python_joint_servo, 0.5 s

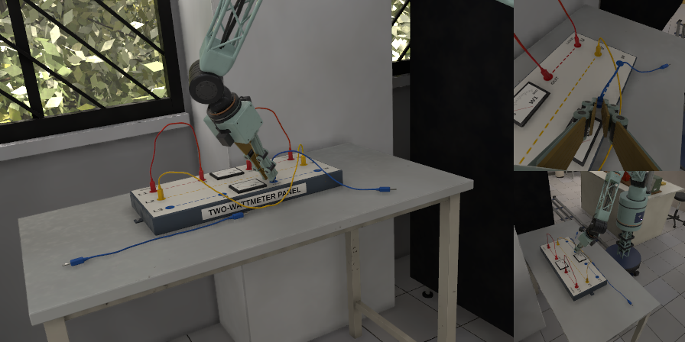R joints 60 57 88 -44 51 133, 294 -822 87, -51 -18 -84, -34 94 0, 11. Torso joints 221. Camera 895 408 521, -40 -87 -30, -89 44 -9
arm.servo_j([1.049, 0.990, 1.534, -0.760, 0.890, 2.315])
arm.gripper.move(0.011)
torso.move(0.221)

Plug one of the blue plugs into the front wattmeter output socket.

arm.servo_j([1.056, 1.010, 1.528, -0.750, 0.870, 2.310])
arm.gripper.move(0.000)
